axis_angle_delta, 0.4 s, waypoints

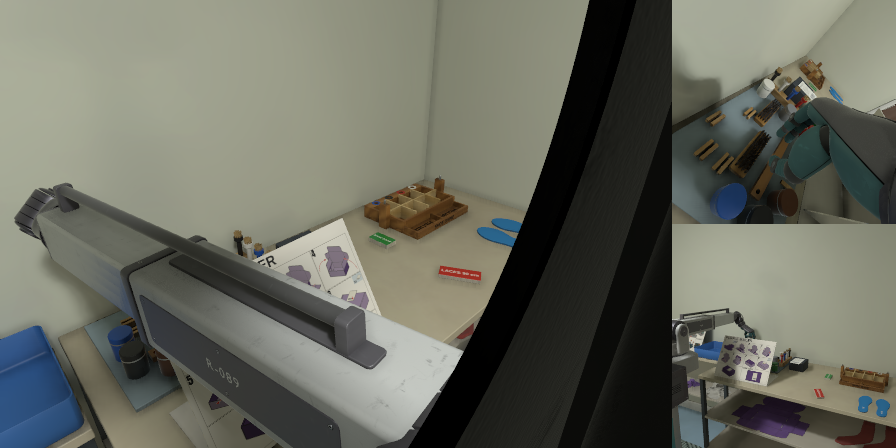R 812 -31 175, 0 -5 -100, 13 -99 5, 30, tips 15 25 122, 23 70 123, 6 70 123, -9 31 78, -18 32 71. Base. Camera -16 181 675, 65 -61 -46, -69 -72 -2

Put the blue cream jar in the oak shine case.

position: -0.8 6.3 -7.1; rotation: 0.94 0.04 -0.35 2.9; gripper: 5.7; thumb: 0.0 -1.3 0.0; index: 0.1 1.3 0.0; middle: 0.0 1.3 0.0; ring: 0.0 -0.1 0.0; little: 0.0 0.0 0.0
base: 0.0 0.0 0.0
